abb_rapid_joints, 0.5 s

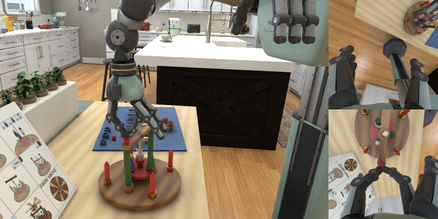R joints 99 -11 -121 54 -66 29 6, 600 64 211, -3 3 -100, -88 47 5, 0, tips 0 -10 145, 23 94 136, 0 4 146, -23 94 136. L joints 161 47 -138 121 -78 42 -121, 416 301 479, 0 0 -100, 0 -100 0, 126, tips 0 76 145, 23 -74 147, 0 -74 147, -23 -74 147. Torso joints 826. Base. Camera 683 680 493, -26 -90 -34, -96 27 3
T_ROB_R: MoveAbsJ [99.0,-10.7,-121.3,54.0,-66.1,28.8,6.5], vmax, fine, tool0;
T_ROB_R: g_MoveTo 0.0;
T_ROB_R: Set_thumb [0.0,-9.9,145.0];
T_ROB_R: Set_index [23.0,93.8,136.1];
T_ROB_R: Set_middle [0.0,4.1,145.9];
T_ROB_R: Set_ring [-23.0,94.0,136.3];
T_ROB_L: MoveAbsJ [160.9,46.7,-138.4,121.0,-78.3,41.7,-121.4], vmax, fine, tool0;
T_ROB_L: g_MoveTo 126.1;
T_ROB_L: Set_thumb [0.0,75.7,144.9];
T_ROB_L: Set_index [23.0,-74.0,146.6];
T_ROB_L: Set_middle [0.0,-74.0,146.6];
T_ROB_L: Set_ring [-23.0,-74.0,146.5];
Set_torso [825.6];
Set_base [0.0,0.0,0.0];

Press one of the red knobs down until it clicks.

T_ROB_R: MoveAbsJ [99.7,-10.3,-120.8,55.1,-66.7,28.7,6.7], vmax, fine, tool0;
T_ROB_R: Set_thumb [0.0,-8.6,144.0];
T_ROB_R: Set_index [23.0,99.8,132.0];
T_ROB_R: Set_middle [0.0,1.9,144.5];
T_ROB_R: Set_ring [-23.0,97.3,132.9];
T_ROB_L: MoveAbsJ [161.3,46.8,-138.3,121.2,-78.5,41.8,-121.3], vmax, fine, tool0;
Set_base [0.1,0.0,0.0];
